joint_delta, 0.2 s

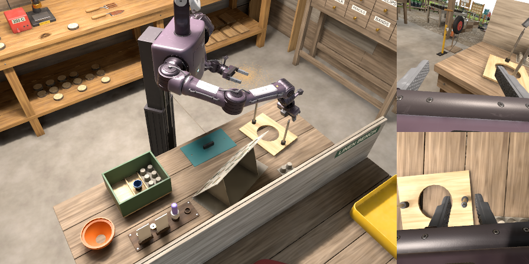R joints 82 6 -94 58 -57 -1 -99, 617 80 951, 21 36 -91, 86 -50 1, 39. L joints -50 58 -28 84 68 34 -102, 278 436 864, 98 -18 -7, -16 -97 15, 110. Torso joints 800. Base. Camera 594 -1312 2231, -23 64 -73, 94 33 -1

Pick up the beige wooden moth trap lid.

R496506500507508498497500 L500499500499500501501500 B500500500
